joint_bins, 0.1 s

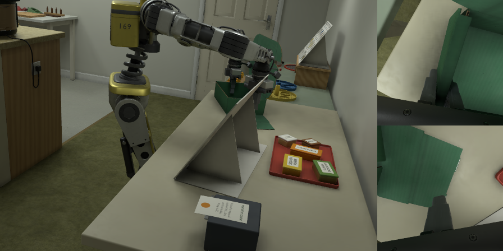R joints 79 44 -96 95 81 -78 23, 462 -207 90, 0 0 -100, 49 -87 0, 0. L joints 54 37 -65 84 62 -87 40, 485 206 39, 1 0 -100, -3 -100 0, 12. Torso joints 453. Base. Camera -93 -1608 542, 19 92 -36, 98 -16 10

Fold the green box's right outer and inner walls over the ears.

126 128 124 121 127 134 148 0 128 130 129 128 129 127 126 6 126 128 128 128
